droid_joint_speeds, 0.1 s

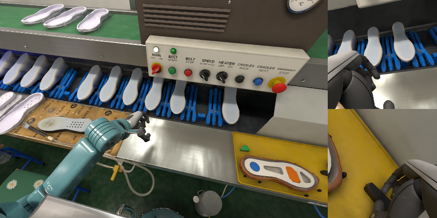R joints -1 60 -1 79 52 -38 -3, 436 -601 5, -2 -19 -98, 100 -8 0, 7, tips 18 30 106, 18 62 108, 6 43 68. L joints 5 23 -22 134 8 -77 63, 426 134 110, 15 -48 -87, -95 -31 0, 31, tips 16 -15 107, 16 -78 108, 7 -43 74. Torso joints 290. Base. Head 12 50. Camera 150 16 588, 63 13 -77, 21 -98 0

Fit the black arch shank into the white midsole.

[-0.05, 0.04, 0.05, 0.07, 0.01, -0.03, 0.04, 1.00, 0.000, 0.000, 0.000, 0.000, 0.000, 0.000, 0.000, 0.000, 0.000, 0.00, 0.00, 0.00, 0.00, 0.00, 0.00, 0.00, 0.68, 0.000, 0.000, 0.000, 0.000, 0.000, 0.000, 0.000, 0.000, 0.000, 0.000, 0.000, 0.000, 0.00, 0.00, 0.00]
